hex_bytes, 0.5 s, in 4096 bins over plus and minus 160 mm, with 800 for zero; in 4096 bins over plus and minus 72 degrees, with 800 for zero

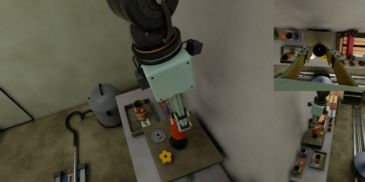R 57 393 271, 19 98 4, 20 0 -98, 50. Base. Camera 659, -12 70 70, 99 17 0

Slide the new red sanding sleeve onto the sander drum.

7857FEA7F800800800BB5800800800
